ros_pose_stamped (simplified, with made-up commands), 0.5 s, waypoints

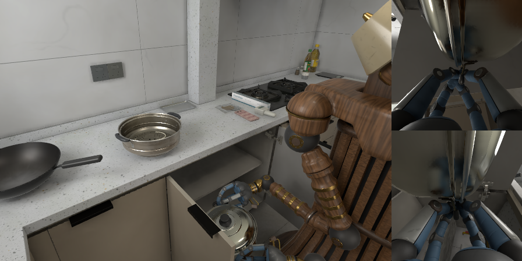R 240 -504 530, 93 -31 -21, -9 -72 69, 1, tips 0 -12 179, 9 -4 177, 9 9 175, -13 -7 178. L 397 -215 533, 69 -71 -15, -58 -43 -69, 1, tips 0 18 180, 8 9 175, 4 -3 171, -9 -6 175. Camera 894 141 1433, -54 -70 -47, -79 61 0
right_pose: {position: {x: 0.2397, y: -0.5038, z: 0.5300}, orientation: {x: 0.758, y: 0.175, z: 0.535, w: 0.330}}
right_gripper: {position: 0.0008}
right_thumb: {thumb_x: 0.0000, thumb_y: -0.0117, thumb_z: 0.1787}
right_index: {index_x: 0.0093, index_y: -0.0038, index_z: 0.1773}
right_middle: {middle_x: 0.0089, middle_y: 0.0087, middle_z: 0.1747}
right_ring: {ring_x: -0.0128, ring_y: -0.0069, ring_z: 0.1779}
left_pose: {position: {x: 0.3974, y: -0.2152, z: 0.5332}, orientation: {x: 0.536, y: -0.536, z: 0.652, w: 0.006}}
left_gripper: {position: 0.0009}
left_thumb: {thumb_x: 0.0000, thumb_y: 0.0179, thumb_z: 0.1797}
left_index: {index_x: 0.0078, index_y: 0.0091, index_z: 0.1751}
left_middle: {middle_x: 0.0040, middle_y: -0.0026, middle_z: 0.1707}
left_ring: {ring_x: -0.0086, ring_y: -0.0060, ring_z: 0.1748}

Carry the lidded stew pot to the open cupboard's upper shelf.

right_pose: {position: {x: 0.2387, y: -0.5602, z: 0.5326}, orientation: {x: 0.744, y: 0.171, z: 0.544, w: 0.347}}
right_gripper: {position: 0.0000}
right_thumb: {thumb_x: 0.0000, thumb_y: 0.0140, thumb_z: 0.1608}
right_index: {index_x: -0.0248, index_y: 0.0002, index_z: 0.1506}
right_middle: {middle_x: -0.0003, middle_y: -0.0200, middle_z: 0.1527}
right_ring: {ring_x: 0.0228, ring_y: -0.0001, ring_z: 0.1510}
left_pose: {position: {x: 0.4047, y: -0.2662, z: 0.5331}, orientation: {x: 0.521, y: -0.533, z: 0.666, w: -0.001}}
left_gripper: {position: 0.0000}
left_thumb: {thumb_x: 0.0000, thumb_y: -0.0118, thumb_z: 0.1596}
left_index: {index_x: -0.0215, index_y: 0.0005, index_z: 0.1517}
left_middle: {middle_x: -0.0001, middle_y: 0.0183, middle_z: 0.1545}
left_ring: {ring_x: 0.0199, ring_y: -0.0002, ring_z: 0.1523}
